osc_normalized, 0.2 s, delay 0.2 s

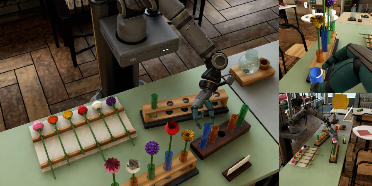R 654 24 154, 70 0 -71, 0 -100 0, 20, tips 13 16 105, 13 62 106, 6 36 62. Base. Camera 1194 -455 1102, -60 26 -75, 40 92 0

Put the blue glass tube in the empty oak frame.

[0.001, 0.002, -0.002, 0.000, 0.000, 0.000, 0.49, 0.000, 0.000, 0.000, 0.000, 0.000, 0.000, 0.000, 0.000, 0.000, 0.000, 0.000, 0.000]
